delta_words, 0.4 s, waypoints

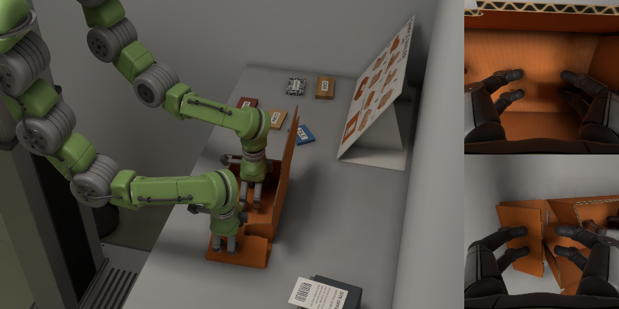R -53 1213 1115, 8 94 33, 22 -34 91, 38, tips 18 -27 130, 18 27 130, -18 27 131, -18 -28 130. L 10 1247 1283, 1 100 0, 23 0 97, 55, tips 18 35 135, 18 -36 135, -18 -37 135, -18 36 135. Base. Camera 1253, -3 65 76, 100 4 0

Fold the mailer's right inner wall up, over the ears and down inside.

R right 3 down 26 away 7 tipaway 0 open 2t500499500i500501500m500501500r500497501 L left 2 down 13 tipaway 0 open 2t500499502i500497503m500500502r500501501 B500500500
